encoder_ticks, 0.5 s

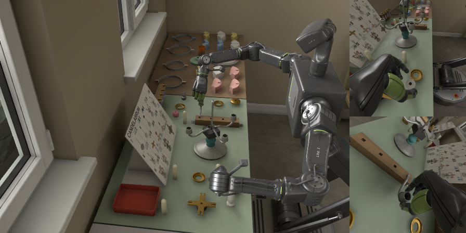R joints 77 55 -81 80 118 -68 -76, 516 -253 73, 10 3 -99, 0 100 3, 14, tips 15 26 125, 15 65 126, 6 43 74, -10 40 66, -22 39 60. L joints 34 75 -32 84 126 -95 -45, 349 386 114, -47 -28 -84, -50 87 -1, 30, tips 15 -16 124, 15 -77 125, 6 -43 74, -10 -41 66, -21 -39 59. Torso joints 331. Base. Camera 418 1376 1106, 12 -81 -57, -99 -14 -2
2923,2671,1123,2954,3394,1280,1188,14,15,26,125,15,65,126,6,43,74,-10,40,66,-22,39,60,2438,2906,1689,2999,3480,972,1541,30,15,-16,124,15,-77,125,6,-43,74,-10,-41,66,-21,-39,59,331,0,0,2048

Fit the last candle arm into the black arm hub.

2932,2674,1127,2959,3394,1270,1198,0,17,47,118,18,47,120,7,43,69,-10,40,61,-20,39,56,2438,2906,1689,2999,3481,972,1541,29,15,-16,124,15,-78,125,6,-43,74,-10,-40,65,-21,-39,59,331,0,0,2048
